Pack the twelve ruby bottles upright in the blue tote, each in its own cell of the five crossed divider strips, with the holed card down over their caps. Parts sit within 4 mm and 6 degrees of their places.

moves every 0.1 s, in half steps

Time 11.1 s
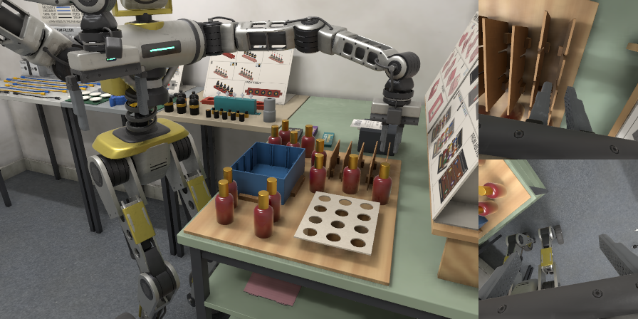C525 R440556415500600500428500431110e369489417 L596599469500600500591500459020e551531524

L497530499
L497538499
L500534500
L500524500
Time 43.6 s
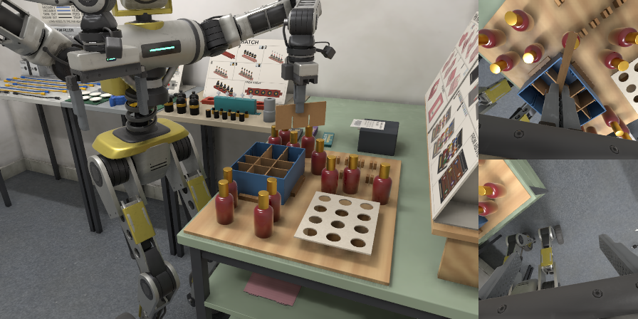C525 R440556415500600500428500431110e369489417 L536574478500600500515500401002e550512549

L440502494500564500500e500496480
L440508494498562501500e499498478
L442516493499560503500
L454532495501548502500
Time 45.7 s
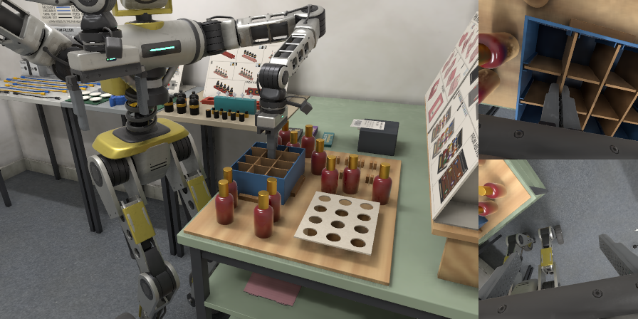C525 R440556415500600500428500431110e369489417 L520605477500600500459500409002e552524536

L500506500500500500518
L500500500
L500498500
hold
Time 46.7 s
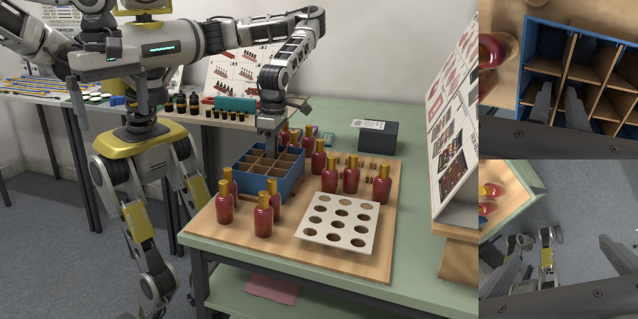C525 R440556415500600500428500431110e369489417 L520604477500600500459500409020e552524536

L512432512
L523420527500500500508
L547438551
L565468572500500500505e493500606
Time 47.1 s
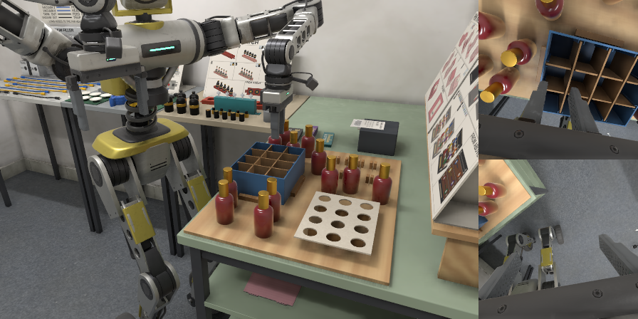C525 R440556415500600500428500431110e369489417 L526590482500600500459500409031e552519548

L565496572
L552508558
L530512533
L512510512
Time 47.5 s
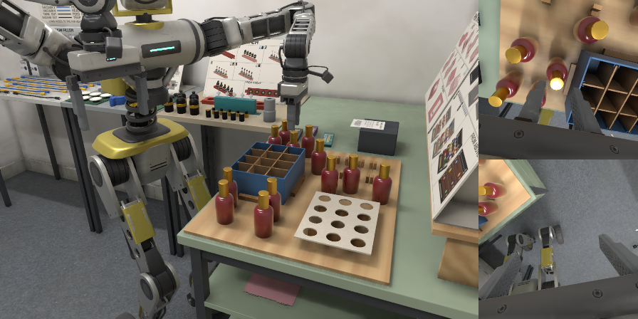C525 R440556415500600500428500431110e369489417 L537590494500600499459499409036e550522565

hold
hold
hold
L500514500
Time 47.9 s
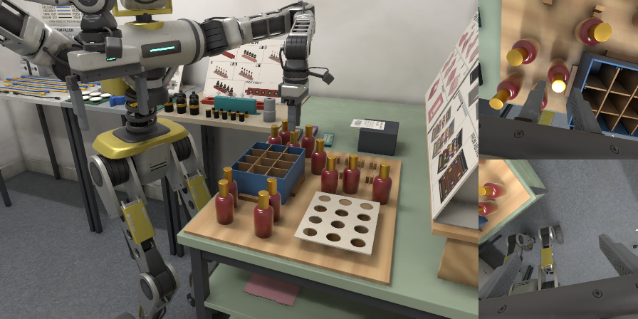C525 R440556415500600500428500431110e369489417 L537591495500600500459500409036e550522565

L500530500
L500538500
L500536500
L499524498
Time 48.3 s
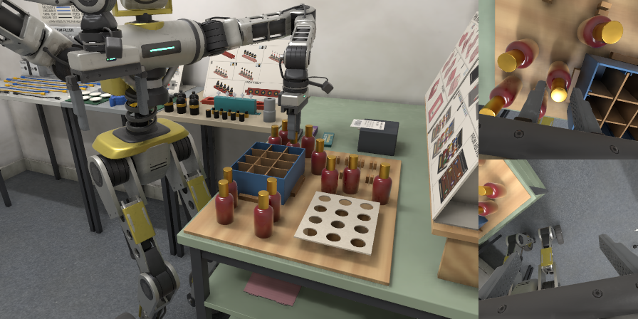C525 R440556415500600500428500431110e369489417 L537598495500600500459500409036e551525563

L499512498500500500464
L502504499
hold
L500502500
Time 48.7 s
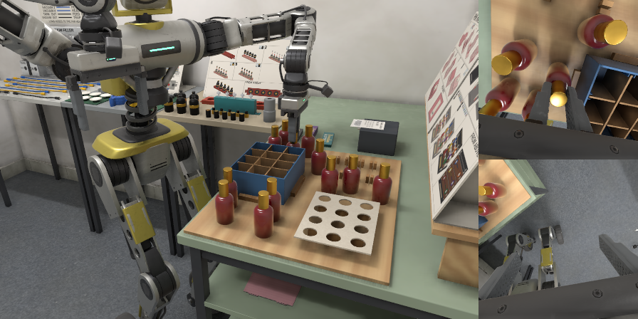C525 R440556415500600500428500431110e369489417 L537599494500600500459500409021e551525563

hold
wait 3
L500482500
L500458500
L500428500e493472514
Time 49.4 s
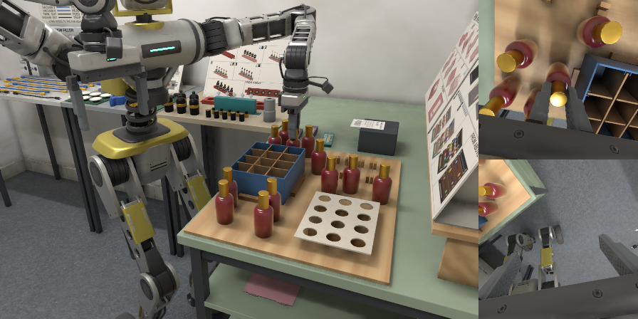C525 R440556415500600500428500431110e369489417 L537595494500600500459500409021e551524564

L499406498e492466510
L500392489e493460503
L498396477
L493426442
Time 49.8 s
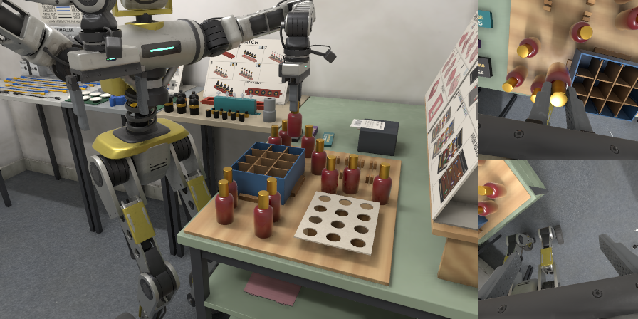C525 R440556415500600500428500431110e369489417 L537574492500600500459500409021e549516564

L488466415
L489510422
L492538449
L496536477
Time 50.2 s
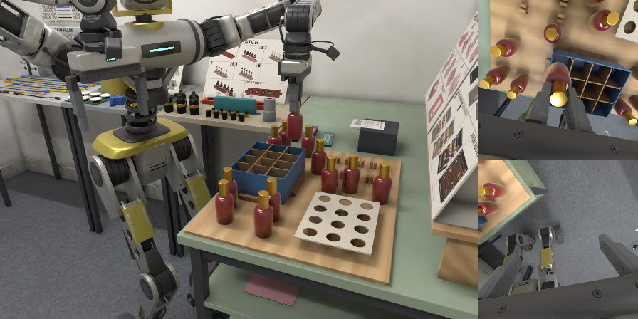C525 R440556415500600500428500431110e369489417 L535573477500600501459501409021e550513547

L499520494
hold
hold
hold
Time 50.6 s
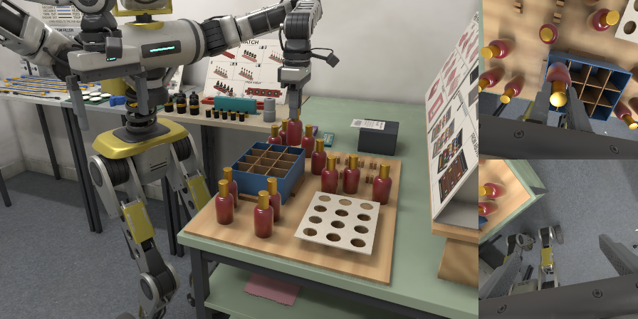C525 R440556415500600500428500431110e369489417 L534576476500600500459500409021e551514546

L501514502
L501528502e502506499
L501538502501500502500e503510497
L500540500e503510497
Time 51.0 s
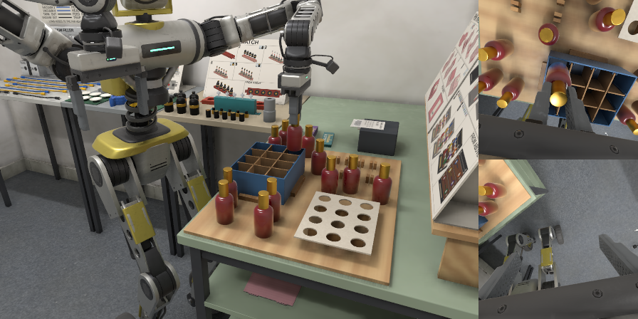C525 R440556415500600500428500431110e369489417 L535580477500600500459500409021e551515546

L498546501
L500550500
L500554500
L500550500
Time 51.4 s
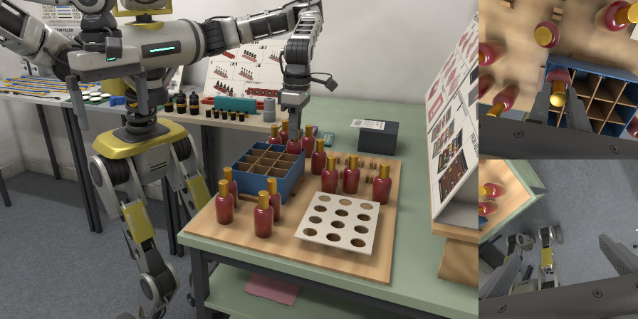C525 R440556415500600500428500431110e369489417 L535592477499600500459500409021e552519544

L500538500
L500524500
L500512500
L500506500500500500514
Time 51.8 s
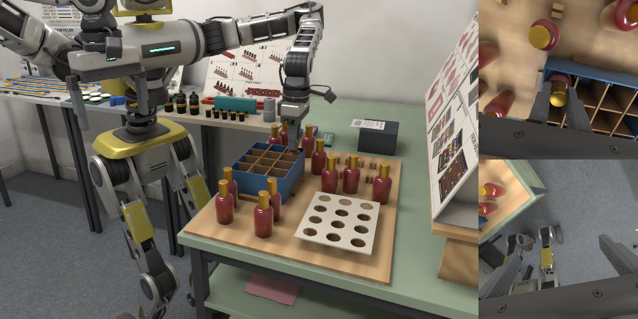C525 R440556415500600500428500431110e369489417 L535598477499600500459500409021e553522543

hold
L500498500
hold
hold
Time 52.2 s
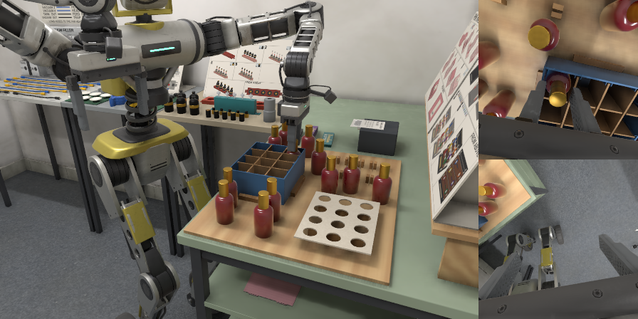C525 R440556415500600500428500431110e369489417 L535598477499600500459500409035e553522543

L500500500
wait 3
L500478500
L509456500
L539448504
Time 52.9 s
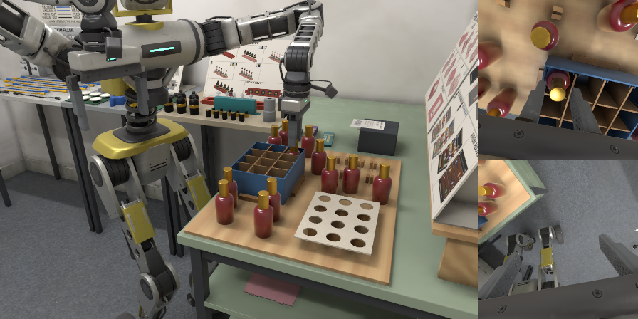C525 R440556415500600500428500431110e369489417 L535593477499600500459500409035e552520544

L570456506
L581482505
L570510506499500498500e500504511
L542518505
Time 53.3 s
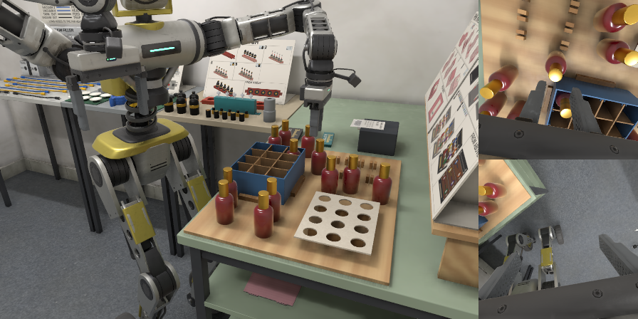C525 R440556415500600500428500431110e369489417 L550589478499600500459500409035e552520549

L516512502
hold
hold
hold
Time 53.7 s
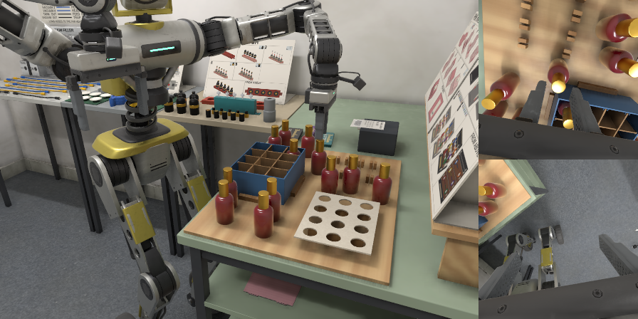C525 R440556415500600500428500431110e369489417 L552591478500600500459500409035e552520549

L500514500
L500530500
L500538500
L500536500
